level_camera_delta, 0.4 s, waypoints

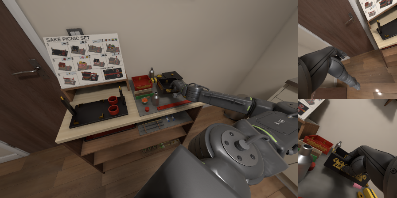R 150 400 528, -25 85 47, -10 -50 86, 3, tips 13 32 103, 20 47 105, 5 47 105, -8 33 51, -17 33 46. L -506 168 -34, 0 100 0, 67 0 -74, 81, tips 13 10 103, 18 -89 104, 3 -90 105, -11 -90 102, -24 -88 86. Base. Head -42 43. Camera 1331, 0 68 74, 100 0 0

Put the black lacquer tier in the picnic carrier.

R437409526495496497497t501514495i498490496m500494497r500501497l500501497 L500500500500500500500 B500500500 E501500
